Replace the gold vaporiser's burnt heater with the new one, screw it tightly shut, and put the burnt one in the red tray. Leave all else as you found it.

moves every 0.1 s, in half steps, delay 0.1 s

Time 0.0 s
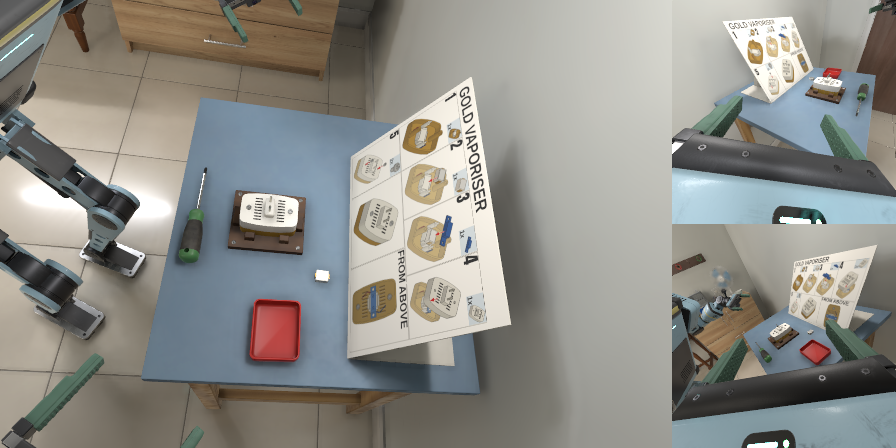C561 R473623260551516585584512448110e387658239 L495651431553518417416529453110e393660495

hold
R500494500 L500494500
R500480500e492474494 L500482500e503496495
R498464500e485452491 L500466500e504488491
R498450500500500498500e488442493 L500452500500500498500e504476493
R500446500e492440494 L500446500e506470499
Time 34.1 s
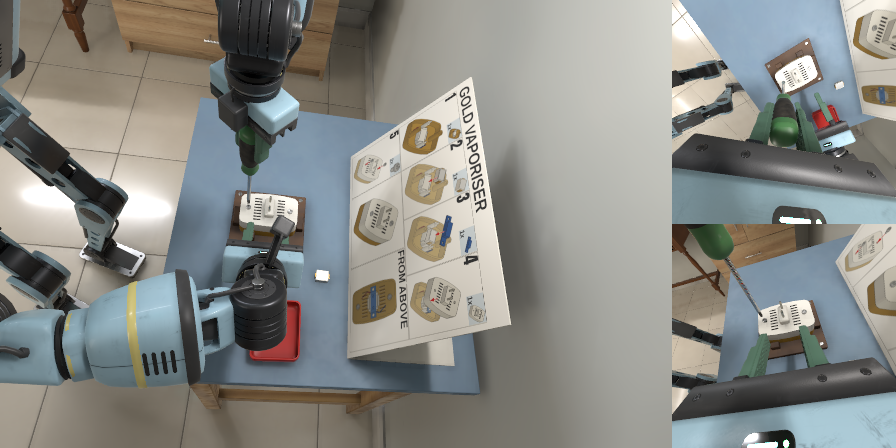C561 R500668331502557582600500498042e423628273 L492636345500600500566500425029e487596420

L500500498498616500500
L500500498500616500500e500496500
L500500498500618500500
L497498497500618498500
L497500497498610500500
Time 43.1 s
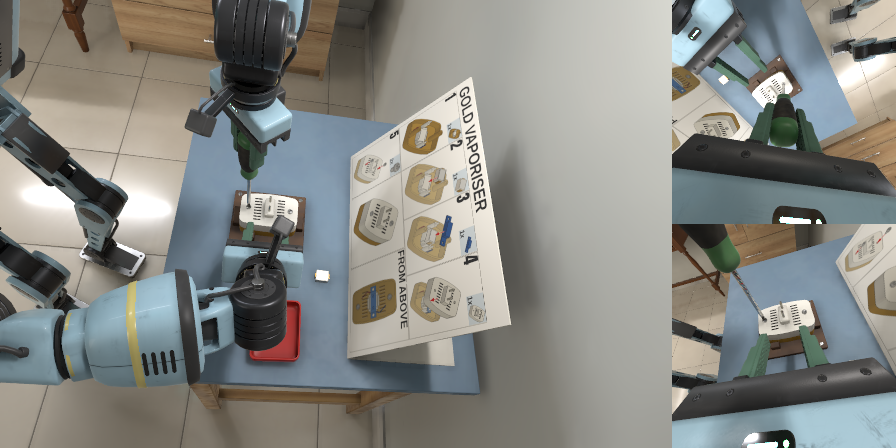C561 R500668331502557582600500498042e423628273 L491639345499600500432500573029e487600420

hold
L500488500e501480504
L500474500500508498500e501462506
L500474500500548498500e500470502
L499490502500592500500e500490502
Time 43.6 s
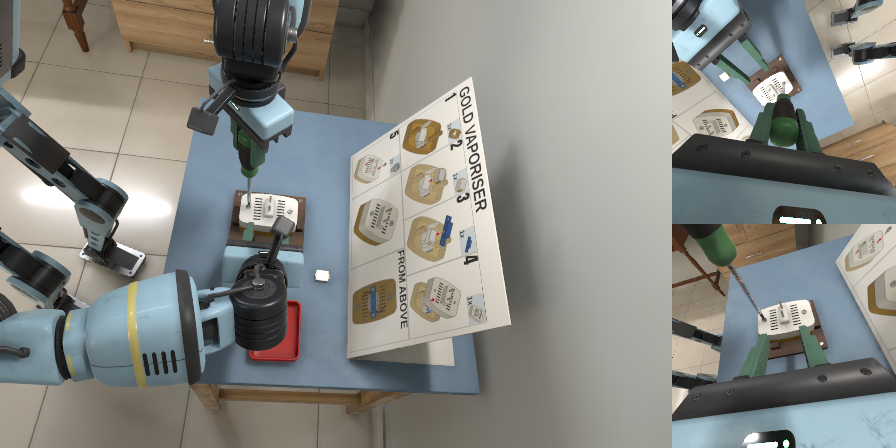C561 R500668331502557582600500498042e423628273 L491636345500600500433500575029e487596420

L500498502500612500500e500498500
L501500504500616500500
L500500502500616500500
L500502502500618500500e500500502
L502500501500618500500
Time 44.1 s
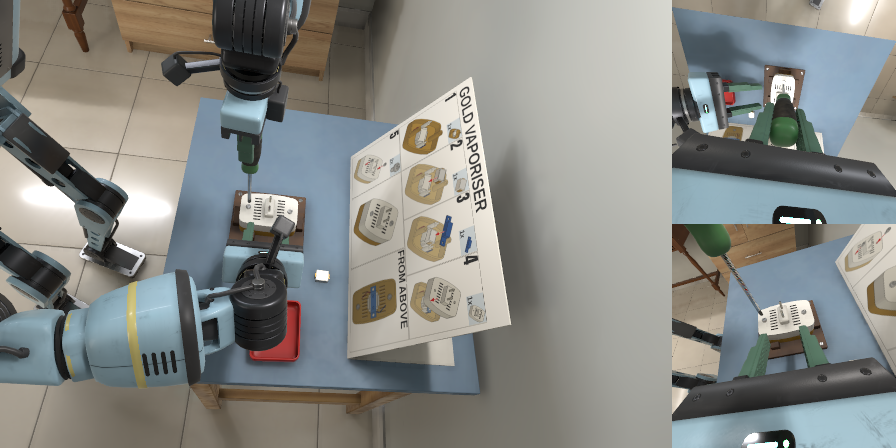C561 R500668331502557582600500498042e423628273 L491635345500600500524500597029e487595421

L503498503500618500500
L502498501500616500500
L502500501500618498500e500496500
L502500500500618498500
L502498500500618500500
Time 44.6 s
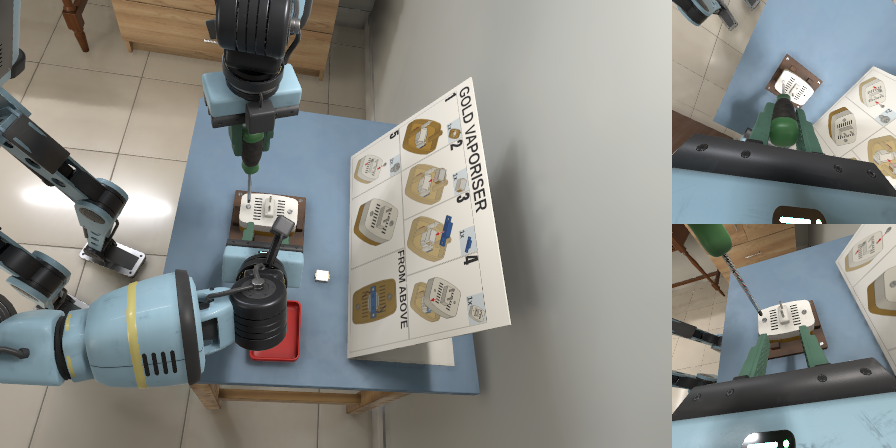C561 R500668331502557582600500498042e423628273 L491635346500600500597500524029e488595421

L501500498500616500500
L501500498500616500500e500496500
L501500498500618500500
L501498498500618500500
L501500498498618500500
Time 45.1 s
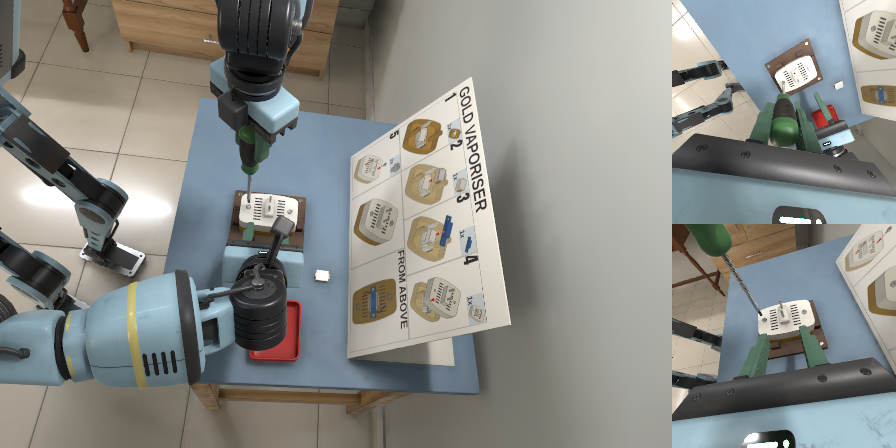C561 R500668331502557582600500498042e423628273 L492635345500600500566500425029e487595420

L501500498498616500500e500498500
L500500498500616498500
L498500499500618498500
L498500499500618500500e500498498
L500500498498610500500
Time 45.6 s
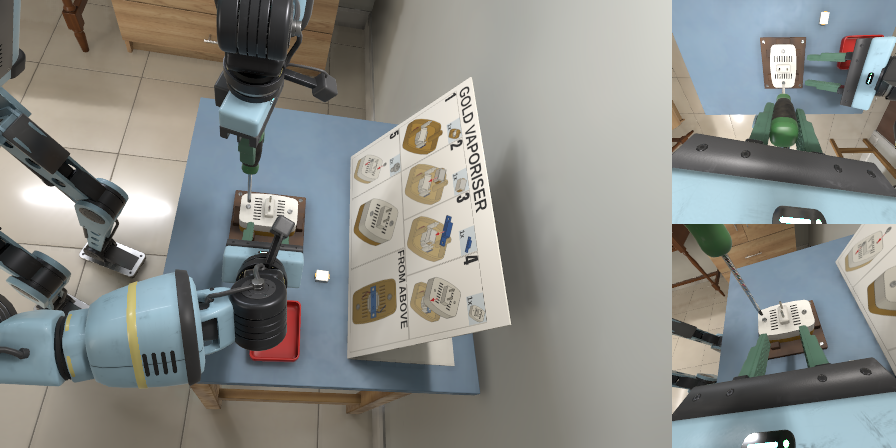C561 R500668331502557582600500498042e423628273 L492635345500600500464500407029e487596420

L500504498498568500500
L498512500500524500500
L500518500
L500522500500492500500
L500516500500452500500
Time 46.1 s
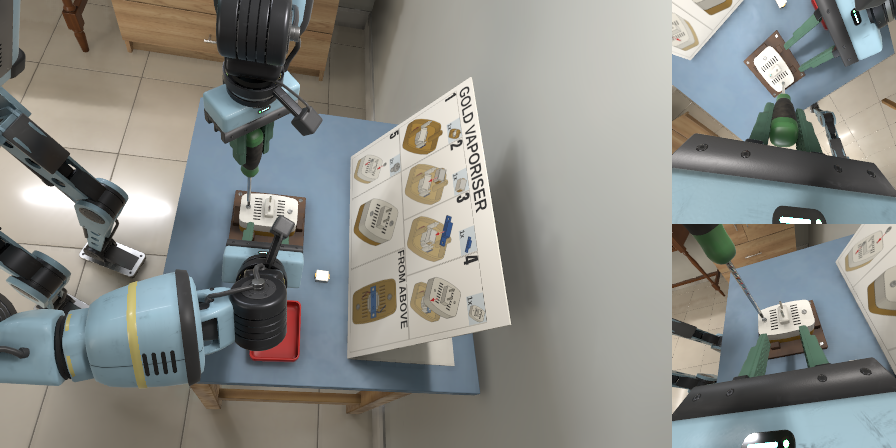C561 R500668331502557582600500498042e423628273 L492637344500600500422500438029e487597420

L502506501500408500500e500500502
L502504501500386500500
L502504501500382500500
L500504502500382500500e500502506
L500504502500382500500
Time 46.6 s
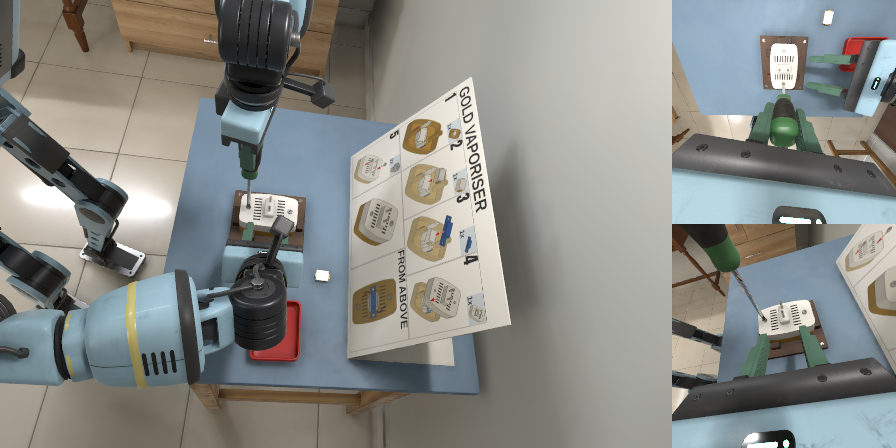C561 R500668331502557582600500498042e423628273 L492639345500600500488500401029e487598420

L500504502500382500500
L500504502500382500500
L499504502500380500500e501502504
L499506502500380500500
L498506500500382500500
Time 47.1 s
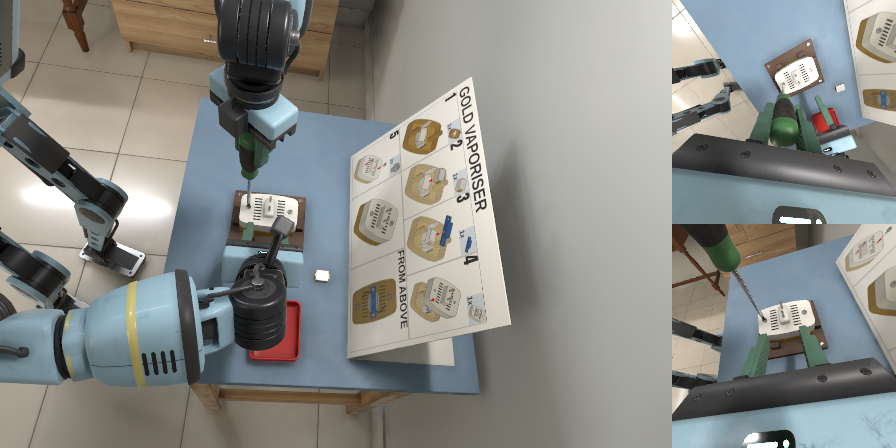C561 R500668331502557582600500498042e423628273 L492639345500600500582500443029e487598421

L498506500500382500500e500502500
L498506500500380500500
L498506500500380500500
L498506499500382500500e500502500
L500506498500382500500
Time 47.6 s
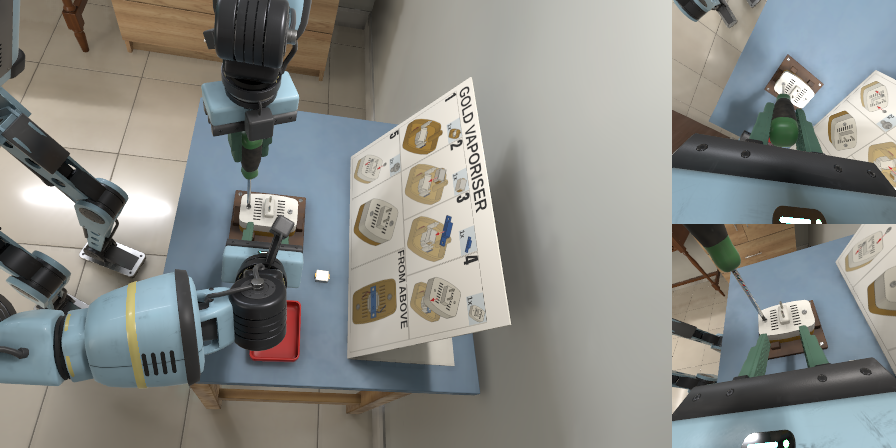C561 R500668331502557582600500498042e423628273 L491639346500600500588500547029e487599421

L500506498500382500500
L500506498500382500500
L499506496500380500500e500502498
L501506496500380500500
L501506498500382500500
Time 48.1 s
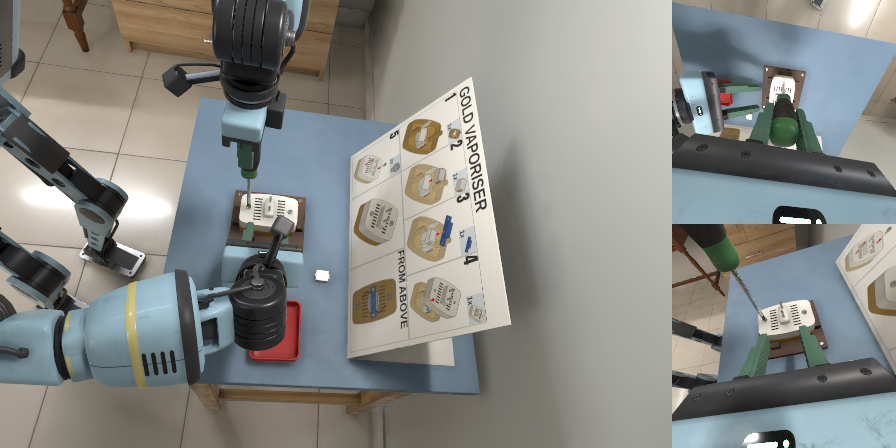C561 R500668331502557582600500498042e423628273 L490639345500600500499500600029e487599420

L501506498500390500500
L501506498500430500500e500500500
L502506500500474500500
hold
hold
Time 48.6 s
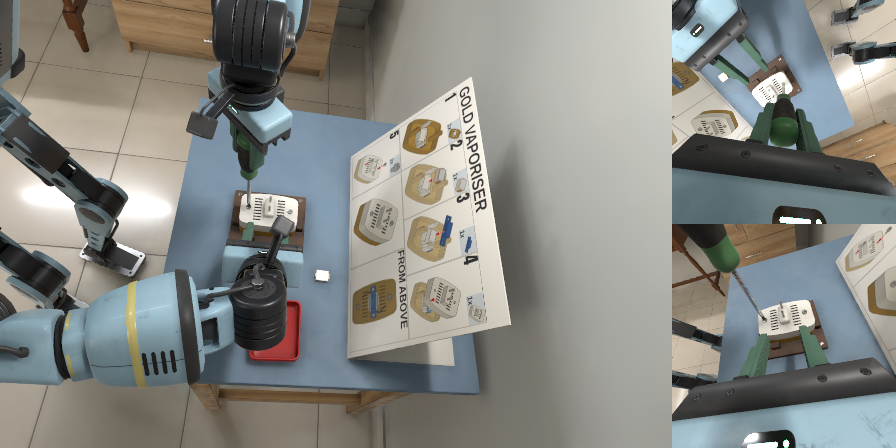C561 R500668331502557582600500498042e423628273 L491639345500600500432500573029e487599420

L500490500e501482504
L500474500500506500500e501464504
L500468500500546500500e500468500
L500476502500592500500e500482498
L502480501500612500500e500490498
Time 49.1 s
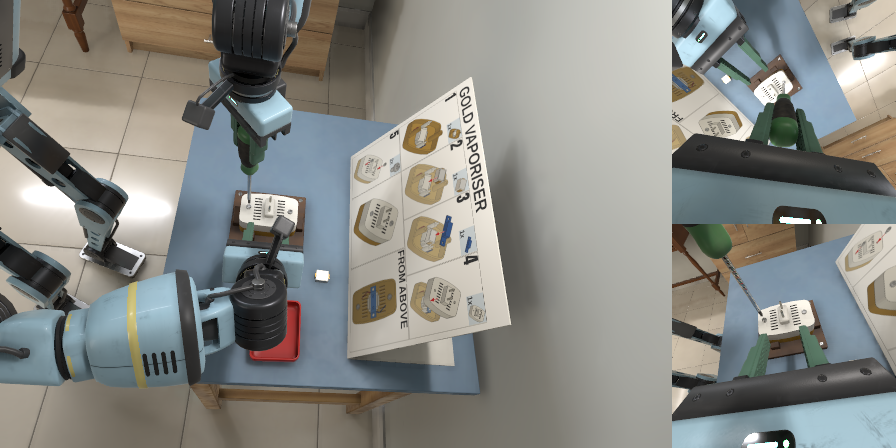C561 R500668331502557582600500498042e423628273 L491635345500600500443500582029e487594420

L507480502500616500500e500492500
L511480503500614500500e500492500
L515482502500612500500e500494498
L519484501498610500500e500492498
L523488501500608500500e499494496
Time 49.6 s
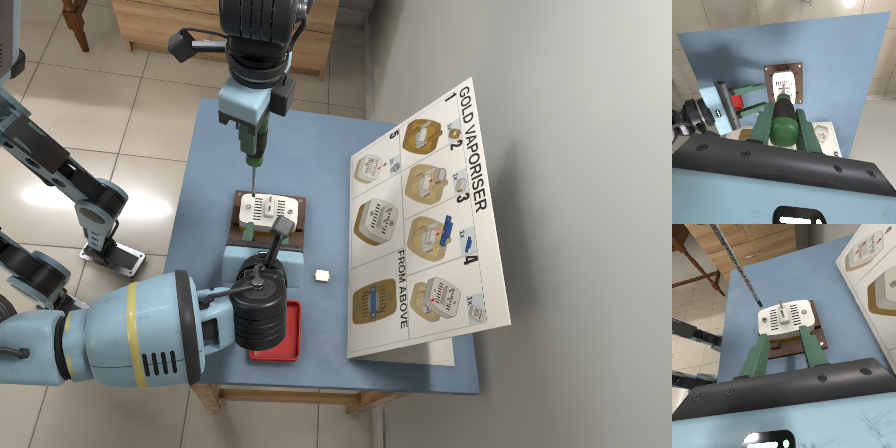C561 R500668331502557582600500498042e423628273 L493629345500600500542500591029e487592420

L527490501500606498500e500494498
L527492501500606498500e500494498
L529496501500606500500e500498498
L529498499500606500500e500500490
L528502497500606500500e499500494
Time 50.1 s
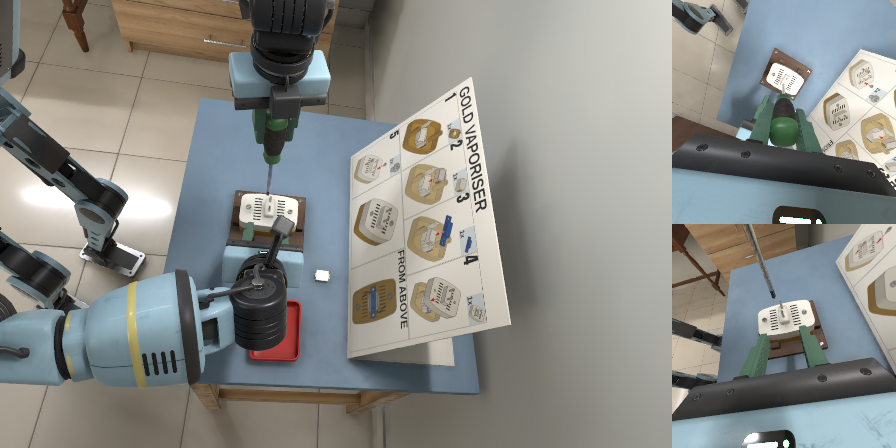C561 R500668331502557582600500498042e423628273 L500627346500600500599500514029e487591419

L528504497498606499500e500500492
L528510497500606498500e499504496
L524510498500606498500e500504492
L520514499500606500500e500504492
L518516498500608500500e499506496
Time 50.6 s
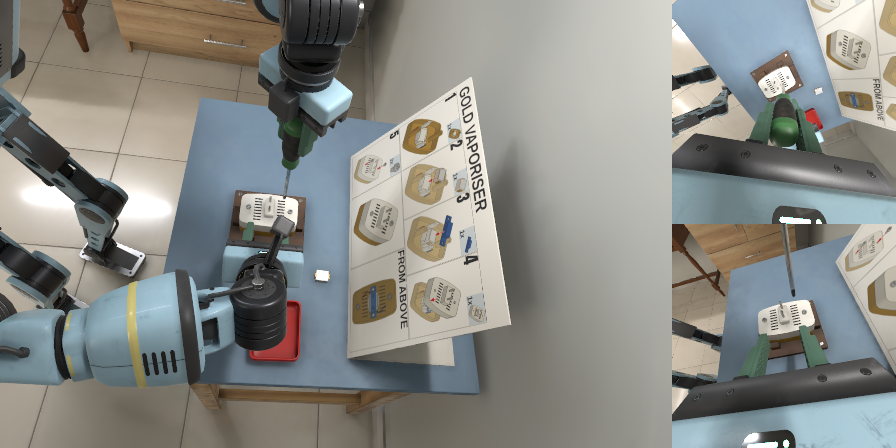C561 R500668331502557582600500498042e423628273 L507629345500600500567500425029e487591417

L514518497498610499500e500506500
L507520496498612499500e500508502
L503518497500614500500e500508498
L500516498500596500500e500508500
L500510498500574500500
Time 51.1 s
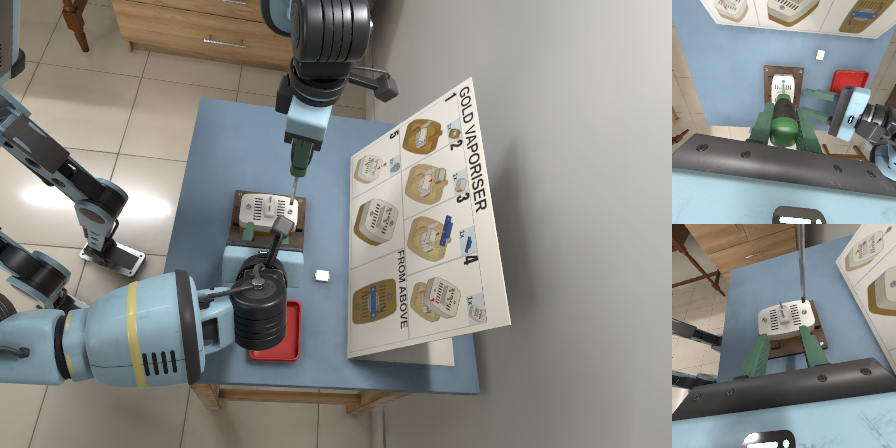C561 R500668331502557582600500498042e423628273 L510634344500600500471500404029e487593416

L500506500500544500500
hold
hold
hold
hold
hold
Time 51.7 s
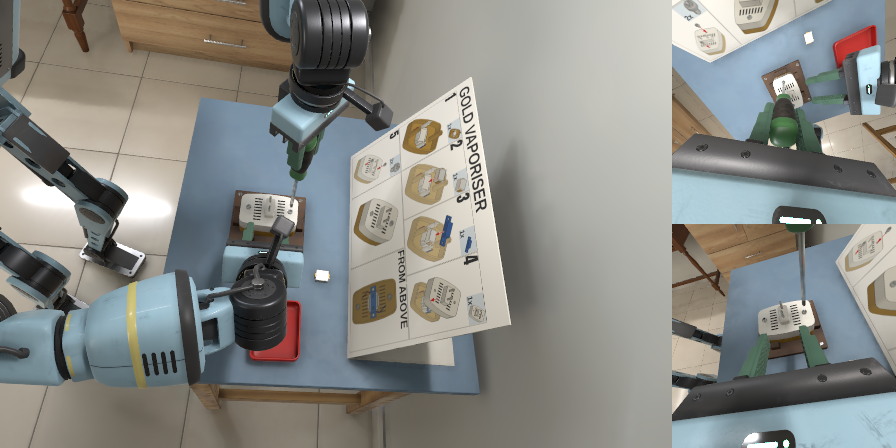C561 R500668331502557582600500498042e423628273 L510635344500600500439500421029e487594416

hold
L500508500
L500520500
L500526500
L500524500500492500500
L500514502500452500500
L500512502500408500500e500508502
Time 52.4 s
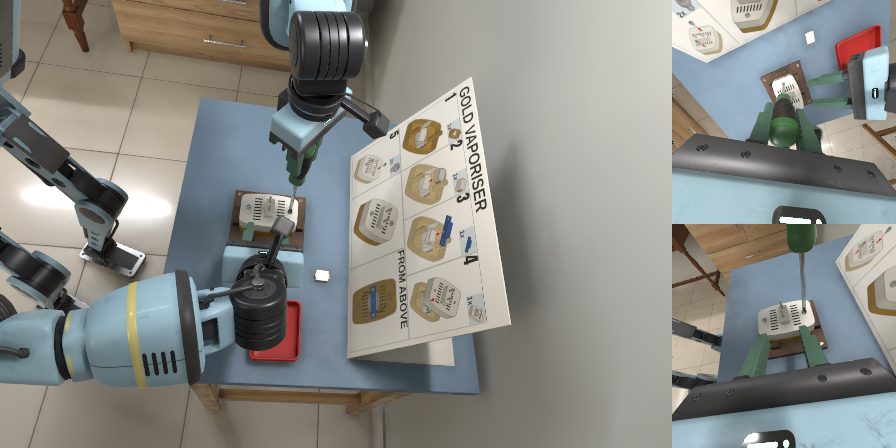C561 R500668331502557582600500498042e423628273 L510639344500600500441500419029e487596416

L501512504500388502500e501504504
L501510504500382502500e501504504
L499510502500382502500e501506504
L499510502502380501500
L499510502500382502500
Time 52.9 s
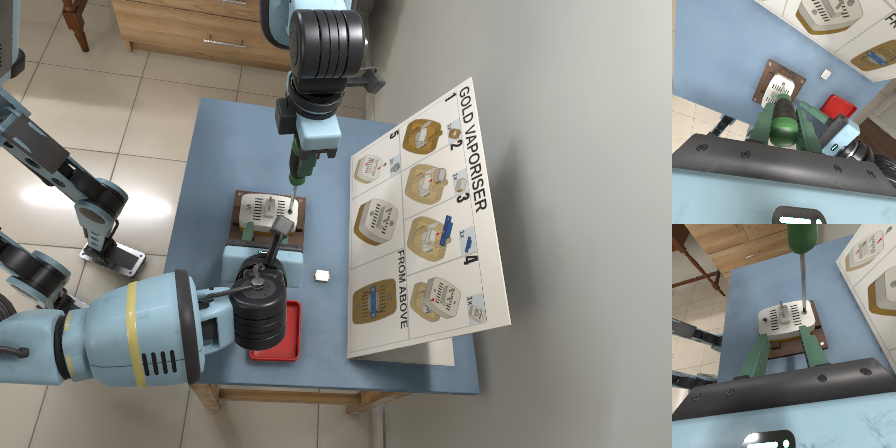C561 R499668331502557582600500498042e423628273 L511639345500600500533500406029e487597417

L499510502500382502500
L496508501500382502500e499508504
L496508501500380502500e500504502
L498508500500380502500e500506500
L498508499500390502500e500510498
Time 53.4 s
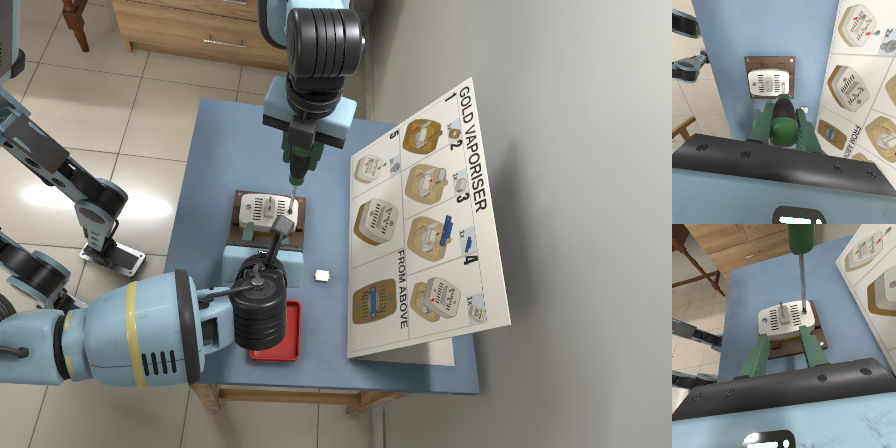C561 R500668331502557582600500498042e423628273 L510639345500600500599500486029e487598417

L498508499500430500500e500506500
hold
hold
hold
L500508500499450502500
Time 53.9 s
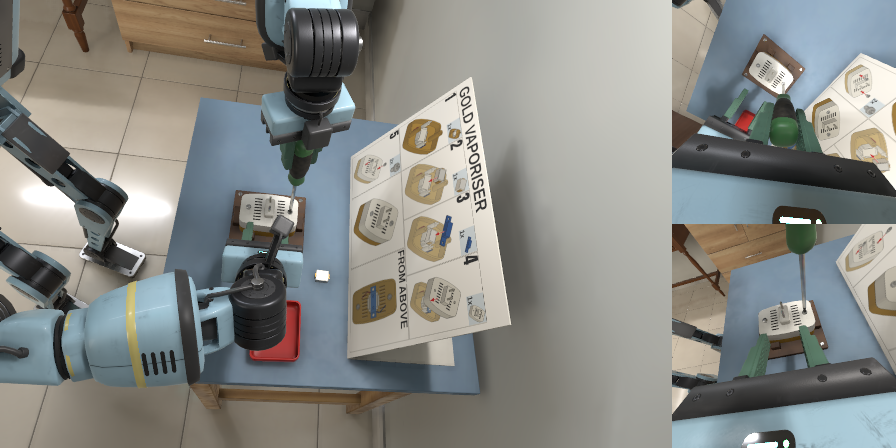C561 R499668331502557582600500498042e423628273 L509639345501600500593499538029e487598417

L500508498499402502500
L500508498500384502500e500508498
L499508496500382500500e500506498
L499508496500382500500e500506498
L500508498500382500500e500508498
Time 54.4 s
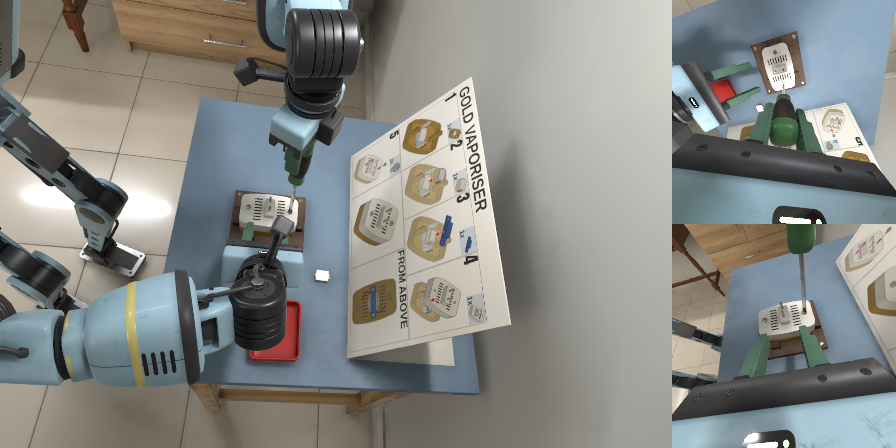C561 R500668331502557582600500498042e423628273 L509639345500600500539500592029e487599417

L501508498500380500500e500510498
L501508498500380500500e500510498
L503508497500382500500e500510498
L503508497500390500500e500508498
L502508500500430500500
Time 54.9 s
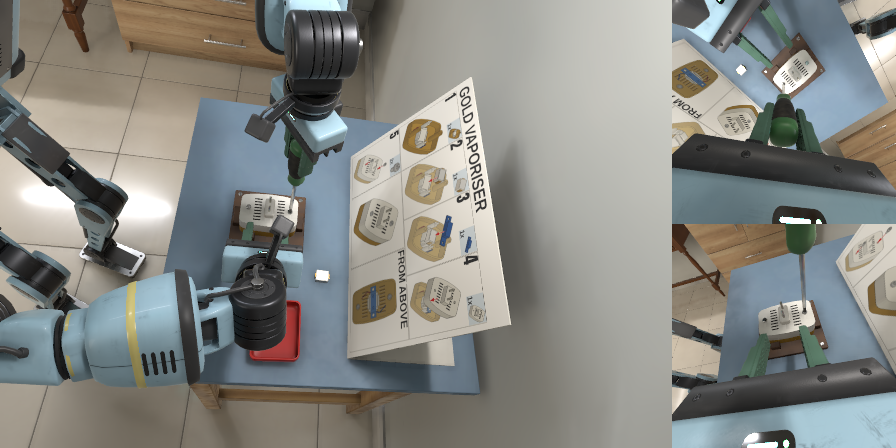C561 R499668331502557582600500498042e423628273 L509639344500600500437500577029e487601416

L502508500500472500500
hold
hold
L500492500
L500476500500508500500e500474502
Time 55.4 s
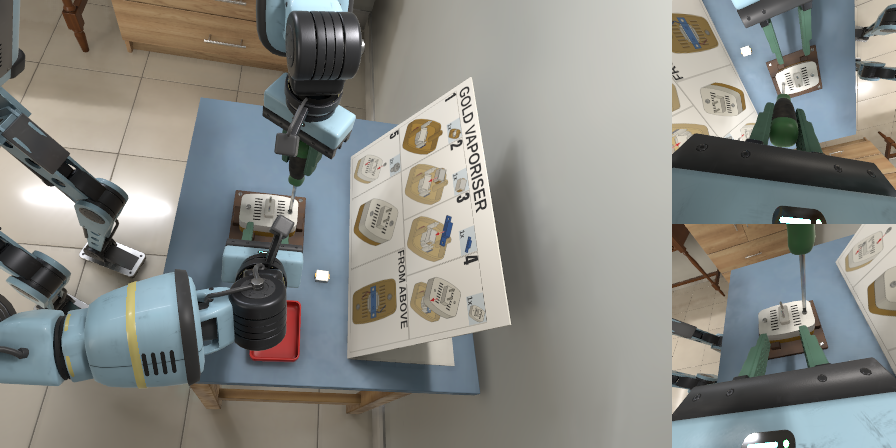C561 R500668331502557582600500498042e423628273 L509639344500600500416500554029e487601415

L500474500500550500500e501464504
L499488502500592498500e501478506
L497500503498612500500e501494506
L499498502498616500500
L500498502500618500500
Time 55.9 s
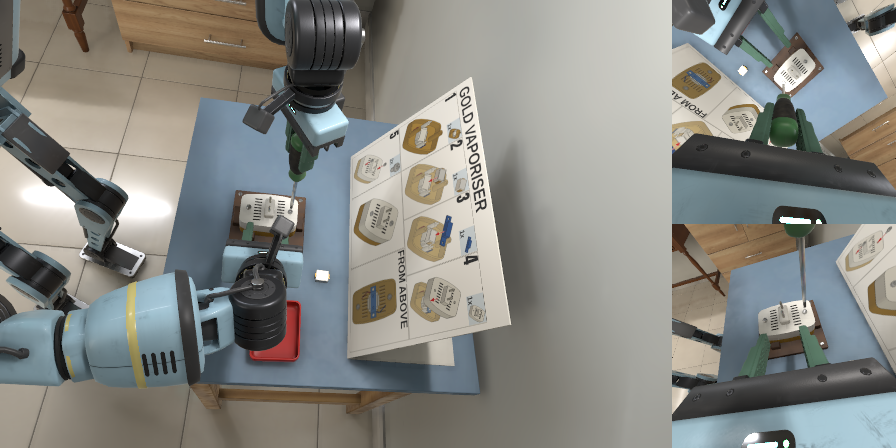C561 R500668331502557582600500498042e423628273 L509636344500600500458500591029e487596416

L500500502500618500500
L500500502500616500500e499494504
L501500504500616498500
L503500503500618498500
L502502501500618500500
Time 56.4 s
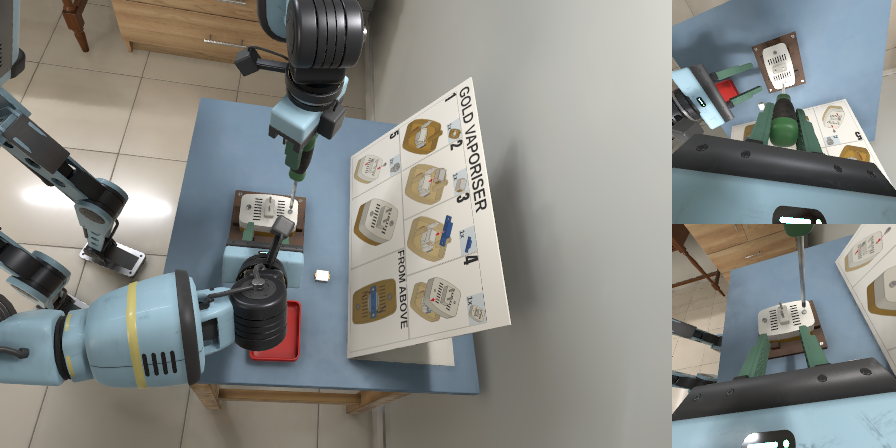C561 R500668331502557582600500498042e423628273 L509636345500600500561500579029e487596417

L502500501500618500500e500494502
L502498501500616500500
L502498501500618500500
L503498497498618500500e500496498
L503500497500618498500
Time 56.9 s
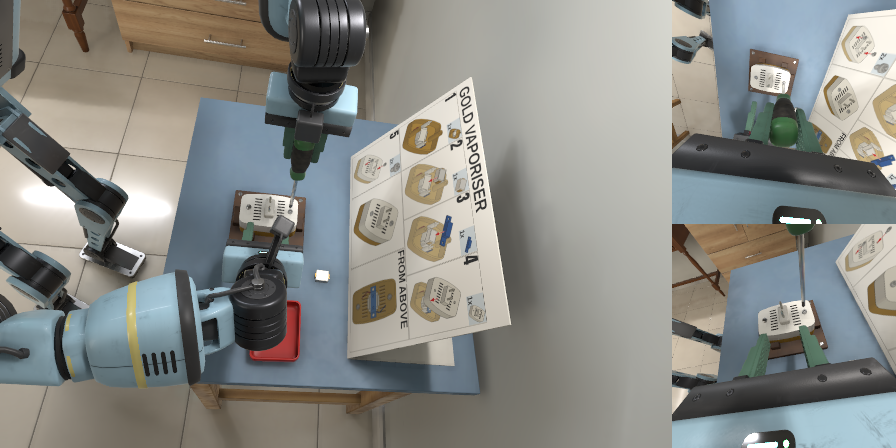C561 R500668331502557582600500498042e423628273 L510636345500600500599500483029e487595417

L503500497500618498500
L501500498500616500500e499498496
L501500498498616500500
L500500498498618499500
L500502498500618498500e500496500
